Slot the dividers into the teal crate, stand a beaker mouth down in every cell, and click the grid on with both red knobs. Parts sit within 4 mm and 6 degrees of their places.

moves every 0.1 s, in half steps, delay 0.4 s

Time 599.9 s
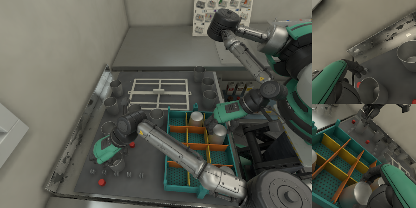C548 R552633329499600502401499511044t517516624i524575626m506575626r490543556l478542551e564570409 L455634308501600500599499516075t515499624i524408626m506408625r490459566l478460559e549587263

hold
L500498500
Rt501511498i499494499m500494498 Lt500494500i500505500m500506500
R500500500t501500500i500500501m500499500 L500500500t500488500i500510500m500511500
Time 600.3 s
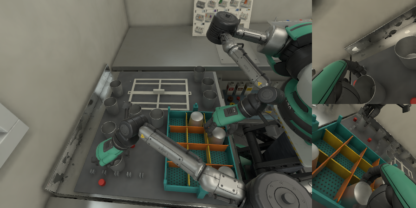C548 R552636328499600502401499510044t516516624i524575626m506575626r490543556l478542551e563572408 L455637308501600500599499516075t515499624i524408626m506408625r490459566l478460559e549589263

Rt500499500i500501500m500501500 Lt500487500i500511500m500512500
Rt500499500i500502500m500502500 Lt500488500i500511500m500512500
Rt500499500i500502499m500502500 Lt500490500i500512500
Rt500498500i500503500m500503500 Lt500497500i499501500m500501500
R500494500t500493500i500508500m500508500r500498503l500498503 L502492502t501488499i499503499m500504498r500500498l501500498
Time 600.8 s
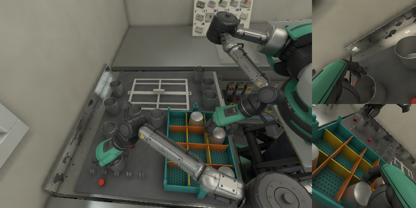C548 R552636328499600502401499511045t516515624i524576626m506575626r490543556l478542551e563572408 L455637308501600500599499517064t515493624i524413626m506414625r490459566l478460559e549589263

R500484500t499489500i500513500m500513500r500497504l500499503 L502480500t502479497i499507499m500508498r500500497
R492468501494502499500t499488500i500514500m500514500r500498506l501498505 L506462497506498497500t502478496i499510498m500510497l501500497
R482454502484504498500l500499503 L514448495516496494500t501477496i499512498m500512497r500500497
R464450504469508495500r500500502l500500503 L525442489527490489500m500513497r500500497l501500498
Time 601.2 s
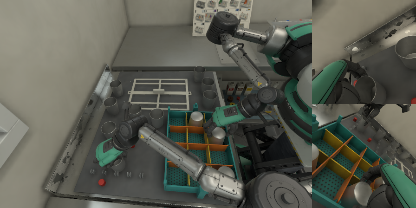C548 R552636328499600502401499511050t516513624i524578625m506578626r490543556l478542551e563572408 L455638308501600500599499516053t515489625i524421626m506420626r490459566l478460559e549590263

R446456506455510493500r500500502l500500503e526520578 L537450484540486482500r500500497l500500498
R432462505443514492500r500500502l500500502 L546460479552484477500r500500497l500500498
R426466506437516492500r500500502 L550466479558482474500
R426470504437516490500r500500502l501500501 L552468479558480474500r500499497l500499498
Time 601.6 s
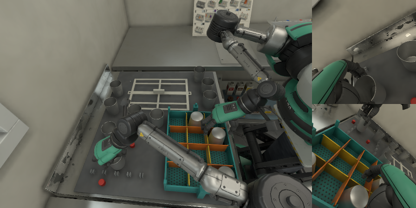C548 R550630328500600498401500512078t515501624i524594626m506593626r490540562l478540556e564571411 L456632308503600504598496518051t515486624i524420625m506420625r490459563l479460556e550588262

R424470504437516490500l501499501 L554470478558480474500e535518432
R424470504437516490500 L554470478560482474500e541520431
R426472504435518491500 L554472478560482474500r499499498l500499498e545524433
R428472501435518491500e523548528 L556472480560482474500
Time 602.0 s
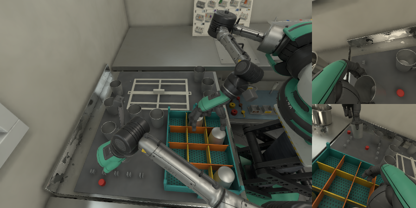C548 R538622328504593463402511519080t515499624i524594626m506594626r490540564l478540558e570578427 L465623306514592536594476524051t515486624i524421625m507420625r490460560l479460554e554588250

R428474501437516490500e518546518 L556474480560480474500
R428472499437516492500e511546507 L556472482560480474500
R428476499437516490500e506552499 L556474482560482474500
R431476495439516490500e499550490 L555476488556484474500
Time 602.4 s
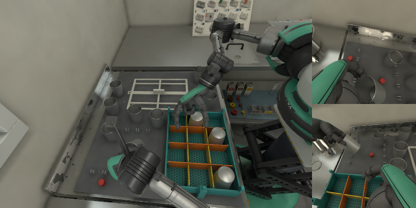C548 R523615327503568427406527521080t515499624i524594626m506594626r490540566l479539559e575589437 L476616303520567571585452521051t515486624i524421625m507420625r490458557l478459552e562592237

R438478488447514491500e494544481 L548478495550484477500
R454486485459512494500e490536477 L539486504538488482500
R472488483476508496500 L525490509523494490500
R489496487488504499500 L513498511512498495500
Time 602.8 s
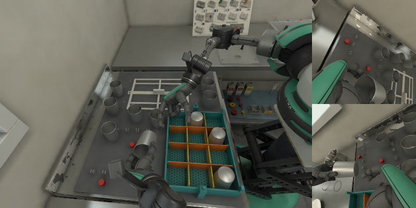C548 R508609326497530405410542516080t515499624i524594626m506594626r490540566l479539559e578598439 L487609301517530594573432509051t515486624i524421625m507420625r490458556l478459551e574597225

R495496492
hold
hold
hold
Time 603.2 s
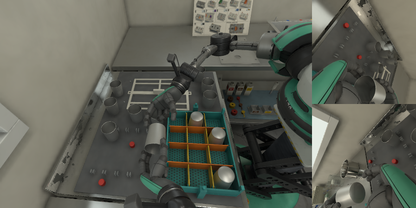C548 R498604323491502400414550509080t515499624i524594626m506594626r490540566l479539559e576605435 L494605301511503599564423495051t515486624i524421625m507420625r490458556l478459551e583599218

R500502484498500500500t500506500i500496500m500495500
R499502470t500511500i500490500m500490500 L500498500
R499502470t500512500i500490500m500489500
R498498484t500511500i500490500m500488500
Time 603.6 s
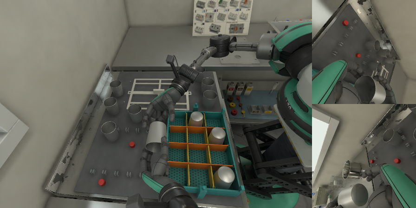C548 R497604322490500401414550509080t515499624i524594626m506594626r490540566l479539559e576606434 L495604302510500599563423494051t515486624i524421625m507420625r490458556l478459551e583599218

R500500496t500511500i500489500m500488500
Rt500510500i500489500m500487500
Rt500505500i500487499m500493499
Rt500502499i499498499m500497498
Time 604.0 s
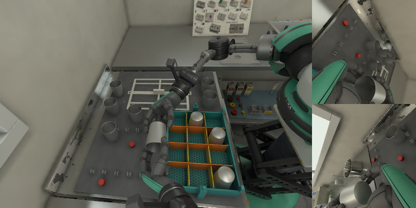C548 R497604317490499400414550508059t515510624i524585626m506584626r490540566l479539559e574607431 L495604302510501599563423494051t515486624i524421625m507420625r490458556l478459551e583599218

Rt501512498i499496499m500494497r500500498l500500498
R502498498t502522496i498493498m500491497r500500497 Lt501488499i500506500m500506499
R500496500t502522496i499491498m500490497l501500497 L500498500t501500500i500501500m500501500
Rt502523496i499488498m499488497r500500497 Lt500501500i500499500m500499500
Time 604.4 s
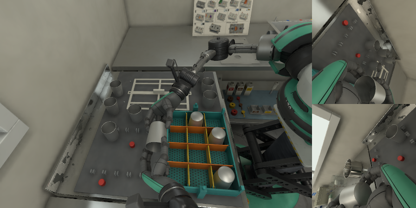C548 R497604317490499401414550508046t515514625i525575626m506575626r490540566l479539559e573608430 L495604302510500599563423494051t515486624i524421625m506420625r490458556l478459551e583599218

Rm499487497r500500497l501501498 Lt500501500i500498500m500498500
Rr500500497l500500498 L502498500t499501500i500498500m500498500
Rm500488497r500500497l500500498 Lt499502500i500497500m500497500
R503498506 L501498494t500508500i500492500m500492500r500500503l500500502
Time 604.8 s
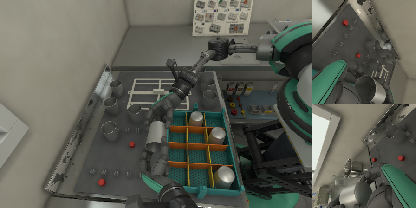C548 R497604317490499401414550508044t515516624i524576625m506576625r490540563l479539557e573608430 L495604302510500599563423494053t515488625i524420625m507420625r490458556l478459551e583599218

R504498516r500501498l500501498 L498498484t500511500i500489500m500489500r500501504l500501503
R504500524500498500500 L496500480498500502500r500502507l501502506
R504500524504496502500 L493502487494502505500t500504500
R508502523515492507500r499501498l500501499 L482506502485502514500r500500504l500500503
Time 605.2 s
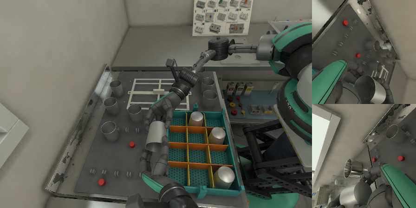C548 R497604317490499401414550508044t515516624i524575625m506575625r491540559l479539554e573607430 L495604302510500599563423494058t515490625i524417625m507417625r490458556l478459551e583599218

R511502529528486513500 L468508517476506523500r500500502l500500502
R515504533538480516500 L455510533467508530500r500500502l500500502
R518506534544476520500r500502499l500501499 L448512544459510534500r500500502
R519508532546474519500e505458514 L447514550456510539500
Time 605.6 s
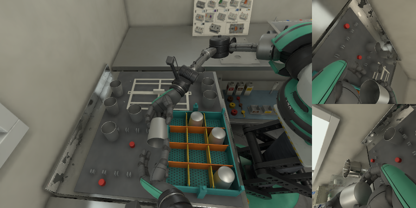C548 R498604321492501400413549508044t515516624i524575625m506575625r491541558l479540552e575606433 L494604299511503599565424495078t515500625i524407625m507407625r490460563l479461557e583599218

R519508530548472521500e503460510 L445514554454512539500
R519506528548474521500 L445516554454512537500
R521508528548474521500 L447516554451512535500
R521508528548474521500 L447516554451512535500
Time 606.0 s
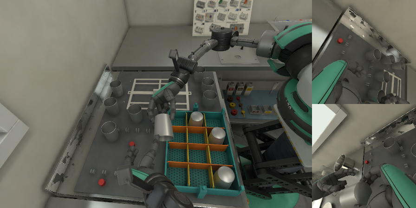C548 R501607328504527404407536506044t515516624i524575625m506575625r490542556l478542551e577599437 L485608305514529595579440507078t515500625i524407625m507407625r490460566l478460559e575599224

R523508528551472523500 L447516556451512535500
R523508526551474523500 L448518558451514535500e457472569
R523508526548474521500 L448518558451514533500
R523510524548474521500 L447518556449514533500
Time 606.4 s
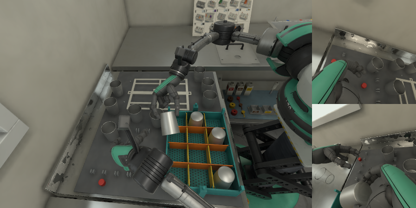C548 R505610334514558420402522499044t515516624i524575625m506575625r490543556l478542551e577592439 L474613315511561579593465514078t515500625i524407625m507406625r490460566l478460559e563597235

R523512526548474521500 L448520558449512533500
R525512524548474521500e500468496 L448520558449514533500
R525510526548474521500e502468498 L450522557449514533500
R523514524546476519500e499472494 L453524553453512531500
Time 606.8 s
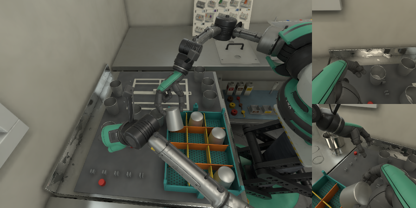C548 R510613341515583447401509486044t515516624i524575625m506575625r490543556l478542551e577586439 L462617325501584554599491512078t515500625i524407625m507406625r490460566l478460559e554592249

R520518520542478518500e500482496 L459528548457510529500
R516520514531484513500e500490498 L468528538466508522500
R513520509519490508500e500496498 L478526524479506514500
R507514505510494503500e500500500 L489518511489502507500
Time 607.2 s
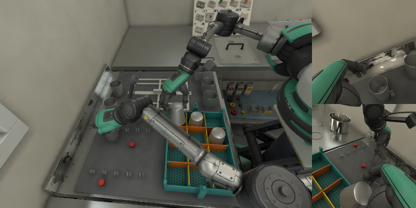C548 R514616347508598480405502469044t515516624i524575625m506575625r490543556l478542551e577581439 L451622335485596522599515500078t515500625i524407625m507406625r490460566l478460559e548588267

R502506502504498502500e500498500
hold
hold
L500498500
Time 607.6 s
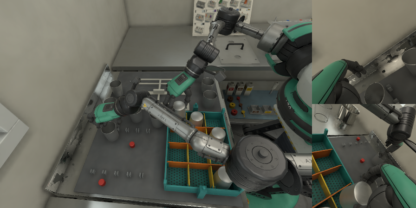C548 R517620351501600499408500460044t515516624i524575625m506575625r490543556l478542551e577578438 L445627341474597503596526491078t515500625i524407625m507406625r490460566l478460559e547588282

hold
R502502500 L500502500
R500520500502500502500 L500512500
R500540502 L500526500
R500560502502498502500 L502542502
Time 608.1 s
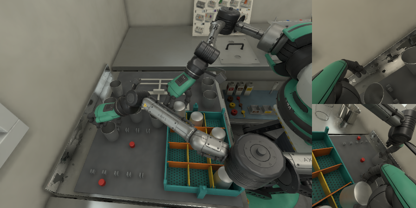C548 R517620351500600500408501460044t515516624i524575625m506575625r490543556l478542551e577578438 L445628341473596502596527491078t515500625i524407625m507406625r490460566l478460559e547589283

R502568502 L502552502500502502500
R502556500 L502546502
R500534500t501523495i498489498m500489497 L500532498
R500512500 L500514498
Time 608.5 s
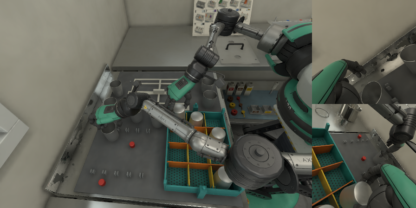C548 R517624351500600501408500460044t515516624i524575625m506575625r490543556l478542551e577579438 L445630341473596502596527491078t515500625i524407625m507406625r490460566l478460559e547590283

hold
hold
R502500500t500517497i499492499m500492498 L500502500t500498500i499503500m500503500
R500502500t500506500i500497500m500497500 Lt500493500i499508500m500508500
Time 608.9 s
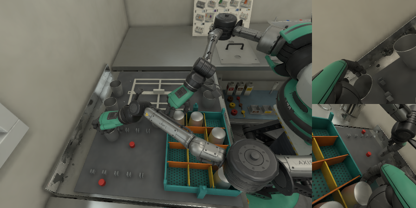C548 R516636352499600502409500459044t515516624i524575625m506575625r490543556l478542551e577584439 L445640341472596502596528490078t515500625i524407625m507406625r490460566l478460559e547594283

Rt500499500i500501500m500501500 Lt500489500i500512500m500512500
Rt500499500i500501500m500501500 Lt500490500i500512500m500512500
Rt500499500i500502500m500502500 Lt500490500i500512500m500512500
R502498500t500498500i500502500m500502500 L502498500t500490500i500512500m500512500
R502488500t500495500i500505500m500507500r500499501l500499501 L502486500t500497500i500501500m500501500
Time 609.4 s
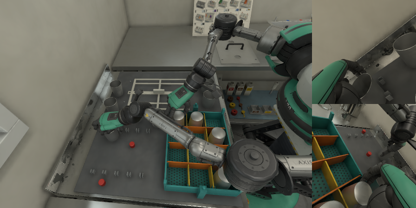C548 R517636352499600502409500459045t515516624i524576626m506576626r490543556l478542551e577585439 L445640341472596502596528490072t515498625i523410625m507410625r490460566l478460559e547595283

R500474502498500500500t500490500i500510500m500511500r500499502l500500503e504484502 L504472502504500500500t501487499i499502499m500502498r500500498l501500498e497482494
R493458509490502501500t500487500i500515500m500515500r500498506l500499503 L510450503512498497500t502478497i499506498m500506497r500500497
R486446518478504498500r500499504l501498506 L519436504521498494500t502478497i499509499m500509498l501500497
R477446531461508496500m500506499r500497504l501499503 L533438511537498490500t501477496i499513498m499512497r500500497
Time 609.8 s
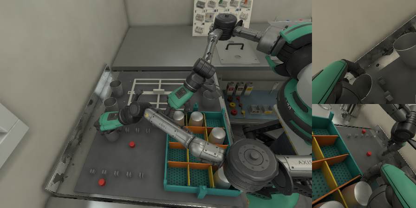C548 R517636352499600502409500459049t515513625i524578626m506578626r490543556l478542551e577585439 L445640341472596502596528490053t515490625i524423626m506422626r490460566l478460559e547595283

R468448543449510495500r500498503l500500503 L544442514549498487500m499513497r500500497l501500498
R465452550441512494500r500499503l500500502 L552446515557498484500l500500498e510506423
R463454552437512494500 L556448514561500484500r500500497l500500498e512512424
R463456550435512495500r500500502 L558452516563500484500e517520430
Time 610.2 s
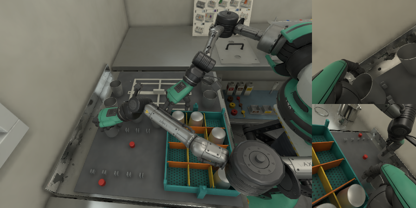C548 R515629353499600495408497460077t515501625i524593626m506593626r490541561l478540555e579583441 L447632342474596509596526493051t515487625i524421625m506421625r490460563l479460557e547591279

R461456552435512495500r500501501l500499501 L556452516563498484500m501511498r500499497l500499498e520526438
R461456550437512494500r500501501 L556452518563498484500e521530446
R463460550437512494500r500501501 L556456518563498484500e521536450
R463460546435512495500l501500501 L556456520563498484500r500499498l500499498e522538458
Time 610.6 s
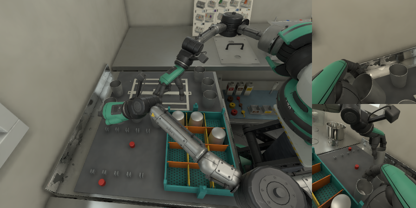C548 R509619360502591458405488470080t515499624i524594626m506595625r490539564l478540558e589588450 L456621346482589543598518503050t515488625i524422625m506422625r490460560l479460554e549592265

R463460546435512495500 L556456520563498484500e522540464
R463458546435512495500 L556454520563500484500
R466462542437512494500 L557460522563500484500r500498499
R469466531443510496500e496568478 L551464525555500486500
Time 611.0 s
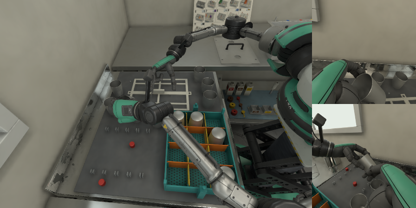C548 R501609369500564423403482485080t515499624i524594626m506595625r490540565l478539559e596595454 L468611351489564576599505510050t515488625i524422625m507422625r490459558l478459552e553598254

R474470519453508497500e491570471 L545470530547500489500
R480480504468506497500e491554475 L531476527531500493500
R489490495482502498500e492532483 L518488522517500494500
R495496492492500499500
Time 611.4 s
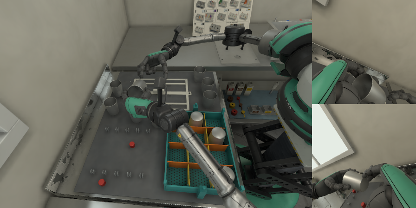C548 R493600378494525403402483501080t515499624i524594626m506595625r490540566l479539560e598605453 L479601356493527596599490511050t515488625i524422625m507422625r490458556l478458551e557607248

R500498496 L502498504504500500500
R502498498
hold
hold
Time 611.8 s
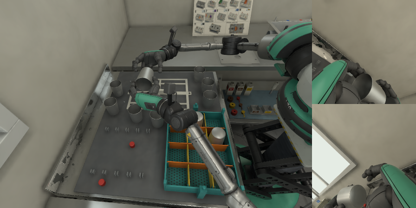C548 R489595380490502400401486509080t515499625i524594626m506595625r490540566l479539560e596615449 L485595361493505600598483508050t515488625i524422625m507422625r490457556l478458551e559615250

R502502484498506500500t500505500i500495500m500494500
R505504469494512501500t500511500i500490500m500489500e508516495 Lt503477496
R505502469t500511500i500489500m500488500e506516495
R502498482t500511500i500489500m500488500
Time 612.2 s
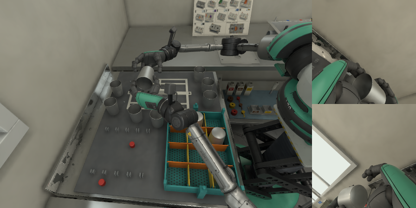C548 R488594379491500400401486509080t515499624i524594626m506595625r490540566l479539560e596616448 L486595362493503600598482507050t515488625i524422625m507422625r490457556l478458551e559616250

R499498494500502500500t500510500i500489500m500488500
R500500498t500510500i500488500m500488500
Rt500509500i500487500m500498500
Rt500503499i499499499m500499499l500500499
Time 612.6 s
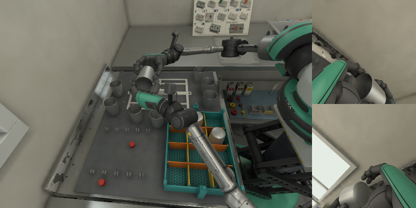C548 R489595375485498401402487515062t515508625i524585626m506585625r490540566l479539560e597618448 L486595362493503600598482507050t515488625i524422625m507422625r490457556l478458551e559616250

Rt501512498i499496498m500495498r500500498l500500498
R502498498t502520496i498492498m500490497r500500497l500500497 Lt501488499i499506500m500505499
Rt502520496i499490498r500500497 L500498500t500501500i500501500m500501500
R502496500t501522496i499487498m500487497r500500497l501501497 Li500499500m500499500
